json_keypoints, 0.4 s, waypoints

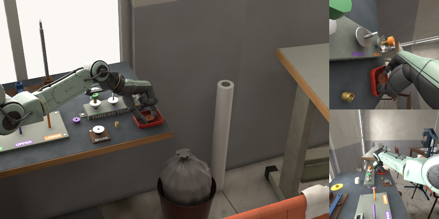R 520 -439 803, -26 -51 -82, 89 -46 0, 19, tips 20 30 148, 20 81 150, 8 54 76, -13 52 67. Camera -969 -651 1916, 81 9 -58, 12 -99 1
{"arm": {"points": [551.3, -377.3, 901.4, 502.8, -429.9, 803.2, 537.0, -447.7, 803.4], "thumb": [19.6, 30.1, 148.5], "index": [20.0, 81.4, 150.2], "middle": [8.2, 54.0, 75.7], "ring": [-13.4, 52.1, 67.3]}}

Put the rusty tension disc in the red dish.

{"arm": {"points": [551.4, -377.2, 901.5, 501.6, -429.3, 803.3, 538.3, -448.3, 803.5], "thumb": [19.4, 28.0, 148.6], "index": [19.9, 83.6, 150.4], "middle": [8.2, 53.2, 76.3], "ring": [-13.4, 52.2, 67.4]}}
